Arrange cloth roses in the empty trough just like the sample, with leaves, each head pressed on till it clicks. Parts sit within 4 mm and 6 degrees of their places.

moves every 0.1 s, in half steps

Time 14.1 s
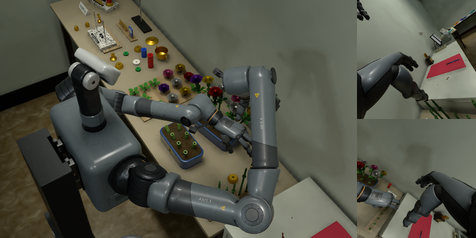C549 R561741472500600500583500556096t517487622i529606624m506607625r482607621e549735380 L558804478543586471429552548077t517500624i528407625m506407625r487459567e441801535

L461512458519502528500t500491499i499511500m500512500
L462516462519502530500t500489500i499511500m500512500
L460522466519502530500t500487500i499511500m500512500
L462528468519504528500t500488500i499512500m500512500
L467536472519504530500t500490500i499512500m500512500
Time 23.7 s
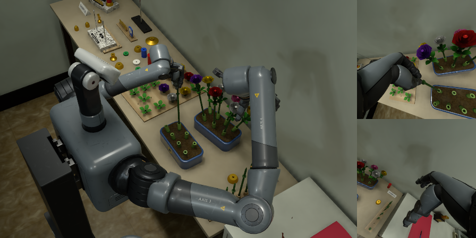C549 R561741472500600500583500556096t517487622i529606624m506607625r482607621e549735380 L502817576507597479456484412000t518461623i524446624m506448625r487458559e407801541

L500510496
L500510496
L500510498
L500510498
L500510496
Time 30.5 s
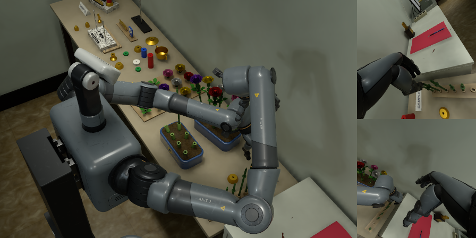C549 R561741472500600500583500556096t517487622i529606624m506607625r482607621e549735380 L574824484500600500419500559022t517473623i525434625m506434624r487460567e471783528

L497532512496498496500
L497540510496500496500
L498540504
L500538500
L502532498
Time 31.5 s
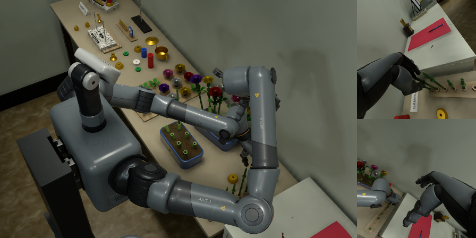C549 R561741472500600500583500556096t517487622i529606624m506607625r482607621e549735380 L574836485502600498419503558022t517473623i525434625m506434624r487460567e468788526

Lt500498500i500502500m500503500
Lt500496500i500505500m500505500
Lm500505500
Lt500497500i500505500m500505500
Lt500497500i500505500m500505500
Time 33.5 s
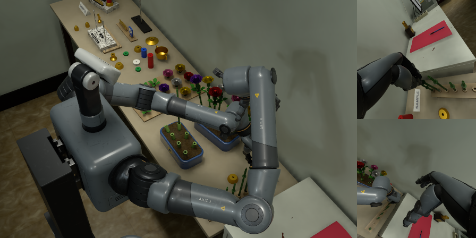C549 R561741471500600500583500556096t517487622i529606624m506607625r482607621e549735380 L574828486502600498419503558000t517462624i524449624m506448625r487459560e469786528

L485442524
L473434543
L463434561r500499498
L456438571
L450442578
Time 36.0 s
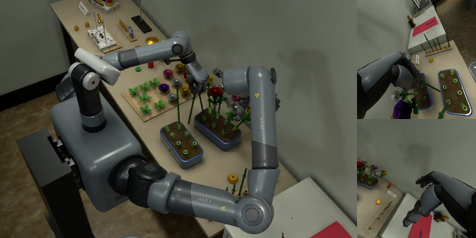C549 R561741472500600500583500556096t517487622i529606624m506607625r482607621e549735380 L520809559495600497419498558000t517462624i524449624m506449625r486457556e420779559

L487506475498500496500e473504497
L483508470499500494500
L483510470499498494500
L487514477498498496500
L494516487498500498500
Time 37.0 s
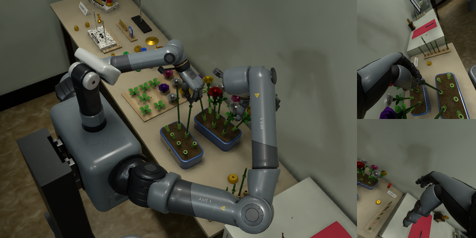C549 R561741472500600500583500556096t517487622i529606624m506607625r482607621e549735380 L516813552499600495418502558000t517462624i524449624m506449625r486457556e412782558

hold
L500502500
L500506498
L498510498502500500500
L498510498
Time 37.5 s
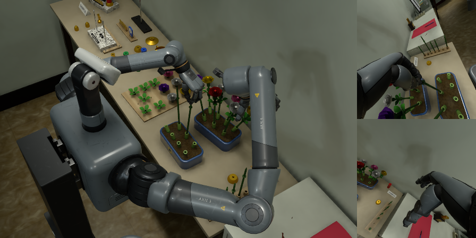C549 R561741472500600500583500556096t517487622i529606624m506607625r482607621e549735380 L516815552499600496418502558000t517462624i524449624m506449625r486457556e412783557

L498510500
L500510500
L500510500
L500510498
L498510498
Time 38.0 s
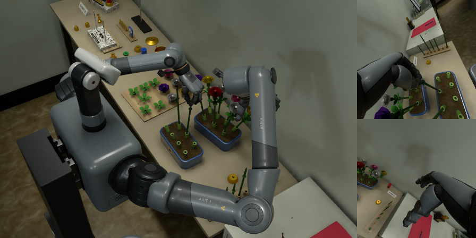C549 R561741472500600500583500556096t517487622i529606624m506607625r482607621e549735380 L516817552499600496418502558000t517462624i524449624m506449625r486457556e411783557

L498510498
L498510500
L500510500
L500510500
L500510500
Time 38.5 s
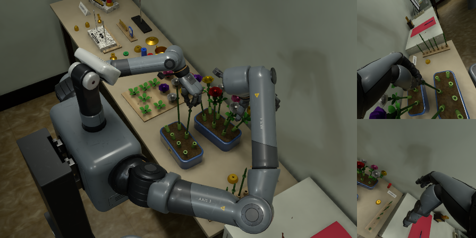C549 R561741472500600500583500556096t517487622i529606624m506607625r482607621e549735380 L516820552499600496418502558000t517462624i524449624m506449625r486457556e411784556

L498510500
L498508500
L500506500
L500506498
L500506498
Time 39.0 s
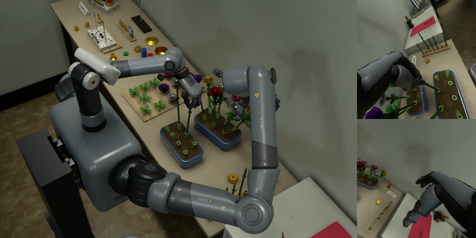C549 R561741472500600500583500556096t517487622i529606624m506607625r482607621e549735380 L515823552499600496418502558000t517462624i524449624m506449625r486457556e411785556

L500506500
L498504500
L500500500
L500500500
hold
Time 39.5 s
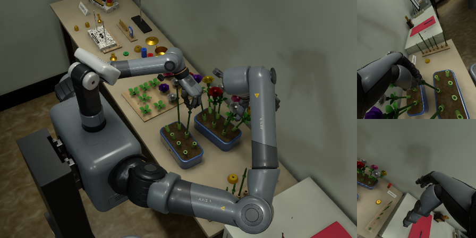C549 R561741471500600500583500556096t517487622i529606624m506607625r482607621e549735380 L516823552499600496418502558000t517462624i524449624m506449625r486457556e411785556

hold
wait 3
Lt500494498i500502499m500502498r500501501
Lt500501499i501494500m500495499r500501505
Lt500508500i501486501m500487500r500503509
Lt500511500i501486500m500487500r500501507
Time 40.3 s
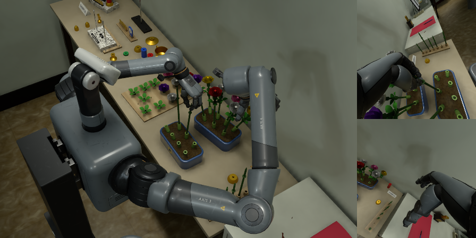C549 R561741472500600500583500556096t517487622i529606624m506607625r482607621e549735380 L516823552499600496418502558003t517463623i524444624m506443624r487458561e410785556

Li501488500m500489500r500501505
Li500496500m500495500r500500503
Lm500499500
hold
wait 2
L500488500
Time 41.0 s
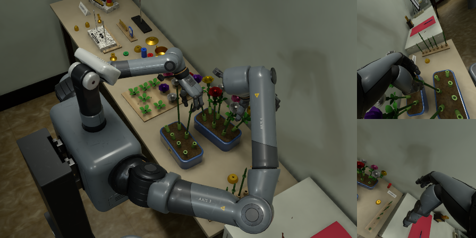C549 R561741472500600500583500556096t517487622i529606624m506607625r482607621e549735380 L516823552499600496418502558023t517473623i525434625m506434624r487459567e411785556

L500470500
L502458502
L502456502
L509464491
L519476474
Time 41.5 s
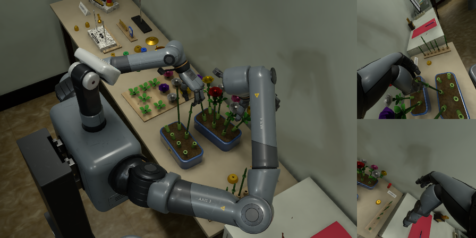C549 R561741472500600500583500556096t517487622i529606624m506607625r482607621e549735380 L516813551499600496418502558023t517473623i525434625m506434624r487459567e412782557

L535482452
L546482430
L555482419502500500500
L559484417
L561488417
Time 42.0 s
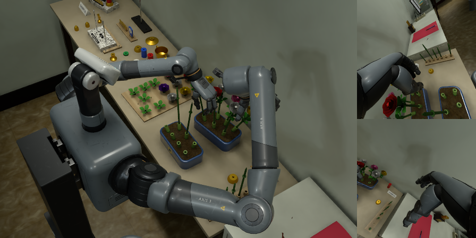C549 R561741471500600500583500556096t517487622i529606624m506607625r482607621e549735380 L529809533499600496418501558023t517473623i525434625m506434624r487459567e425784556

L563492418502500500500
L565498420
L568506422
L568514422500500500500
L566520424502500500500
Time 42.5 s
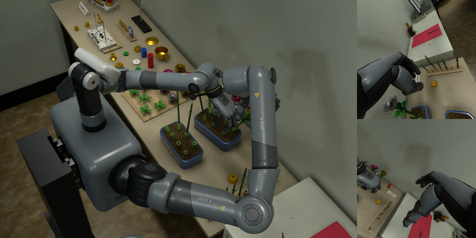C549 R561741472500600500583500556096t517487622i529606624m506607625r482607621e549735380 L546809511498600497419500558023t517473623i525434625m506434624r487459567e445785549

L564524424502500500500
L560528423
L558532421
L555536419
L548534426
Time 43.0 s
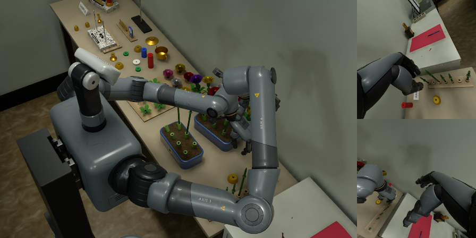C549 R561741472500600500583500556096t517487622i529606624m506607625r482607621e549735380 L563817490497600498419499558023t517473623i525434625m506434624r487459567e463785536

L537528439
L524526461
L508528483
L500522496
hold
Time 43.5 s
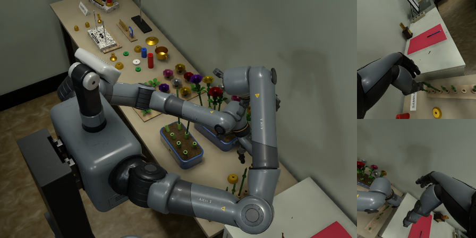C549 R561741471500600500583500556096t517487622i529606624m506607625r482607621e549735380 L568824480497600498419499558023t517473623i525434625m506434624r487459567e468786529

hold
L500500502
hold
L500510500
L498524500502500500500
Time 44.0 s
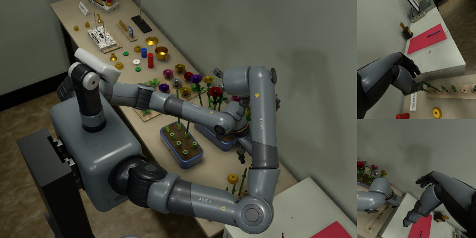C549 R561741471500600500583500556096t517487622i529606624m506607625r482607621e549735380 L568825480498600498419499558023t517473623i525434625m506434624r487459567e467787529

L496534500
L498538500
L498538498
L498534498
L500522500
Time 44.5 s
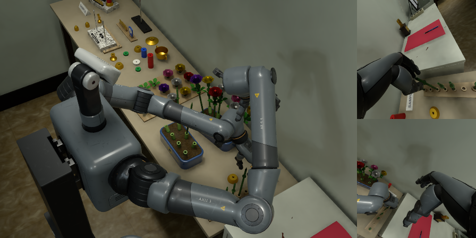C549 R561741471500600500583500556096t517487622i529606624m506607625r482607621e549735380 L568835480498600499419499558023t517473623i525434625m506434624r487459567e466789527

L500508500
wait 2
Li500501500
L500500500t500496500i499506500m500504500
hold
Li499506499m500504500
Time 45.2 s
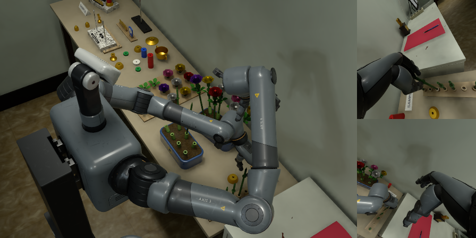C549 R561741471500600500583500556096t517487622i529606624m506607625r482607621e549735380 L568836480498600499419499558016t517470623i525438625m506437624r487459567e466790527

Lt500497500i499506499m500505500
Lt500497500i499505500
Lt500497500m500505500
Lt500496500i500504500m500505500
Li500505500m500505500
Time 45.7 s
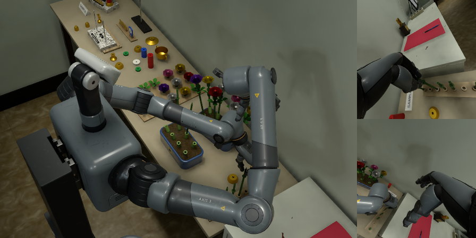C549 R561741471500600500583500556096t517487622i529606624m506607625r482607621e549735380 L568836480498600499419499558005t517466623i524445625m506443624r487459567e466790527

Lt499496500m500505500
Lt499496500m500504500
Lt500498499m500501499
Lt501495498i500503498m500502498r500500498
Lt501493497i500504498r500500497
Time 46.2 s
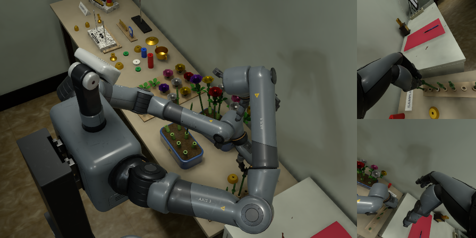C549 R561741471500600500583500556096t517487622i529606624m506607625r482607621e549735380 L568836480498600499419499558000t517464623i524449625m506446624r487459566e466790527

Lm500503498
Lt501495499r500500497
Lt500497500i500502500m500503499r500500497
hold
Lr500500497
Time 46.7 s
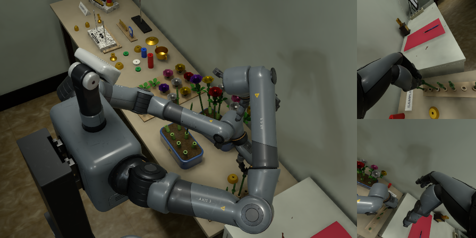C549 R561741471500600500583500556096t517487622i529606624m506607625r482607621e549735380 L568836480498600499419499558000t517463623i524449625m506446624r487459561e466790527

Lt501495499m500504499r500499498
L500488500
L500470500
L500458500
L498456502
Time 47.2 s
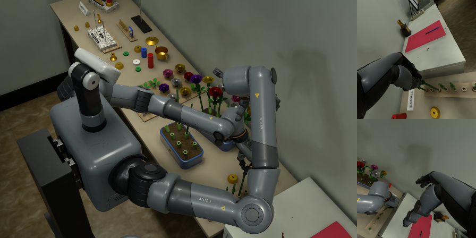C549 R561741471500600500583500556096t517487622i529606624m506607625r482607621e549735380 L568831480498600499419499558000t517463624i524449625m506447625r487458559e466788528

L496454515
L490450533502500502500
L482440552505500506500
L475432565507500507500t500495498i500503499
L468432574507502507500
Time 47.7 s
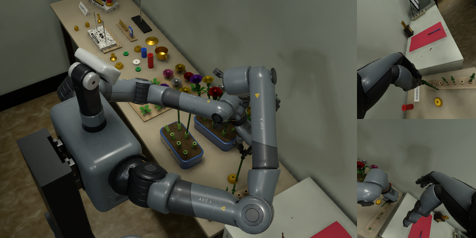C549 R561741471500600500583500556096t517487622i529606624m506607625r482607621e549735380 L565818489496600502419496558000t517463624i524449625m506447625r487458559e465784535

L463438579507502509500t500494498i500504499r500500499
L455448580509500509500t500493498m500504498
L447460580509500509500r500499498
L439476583507500509500t501492498m500505498
L435488586507500509500i500503499r500499498
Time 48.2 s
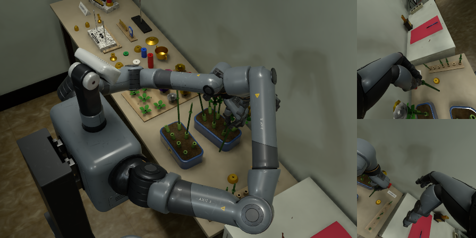C549 R561741471500600500583500556096t517487622i529606624m506607625r482607621e549735380 L551804513489599510420485557000t517462623i524451625m506447625r487458558e456778548

L439504579507500509500
L445522569507500509500
L461536549507500507500
L477542527t500495499i500502500m500504498r500500501
L489534509
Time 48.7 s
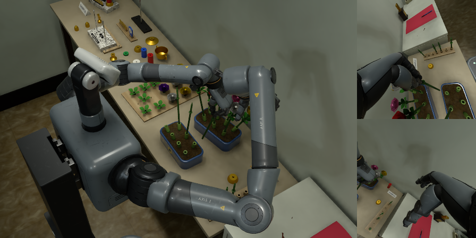C549 R561741472500600500583500556096t517487622i529606624m506607625r482607621e549735380 L539810529483597515421477556000t517462624i524451624m506447625r486457557e444779554

L496516502502500502500r500501502
L500502500
hold
hold
L487502495
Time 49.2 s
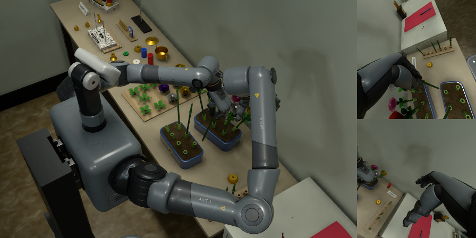C549 R561741471500600500583500556096t517487622i529606624m506607625r482607621e549735380 L538812529482597516421476556000t517463624i524452624m506447625r487458558e444780553

L468504487502502500500
L462510488504502500500
L467518492
L479518496t501494498i500499500
hold
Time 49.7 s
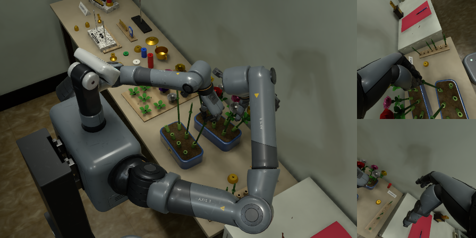C549 R560740471500600500583500556096t517487622i529606624m506607625r482607621e549735380 L531815527483597518421476556000t517463624i524452624m506447625r487458558e437782555

hold
hold
hold
L498502500
L498506500502498500500
